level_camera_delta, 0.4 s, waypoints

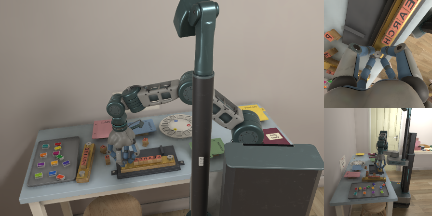R -191 855 1013, 0 100 0, -15 0 -99, 29, tips 0 -24 157, 24 0 157, 0 24 158, -24 0 158. Base. Camera 920, -2 52 86, 100 4 0

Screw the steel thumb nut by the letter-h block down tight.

R500504500500394500499t500500500i500500500m500498499r501500500 B500500500
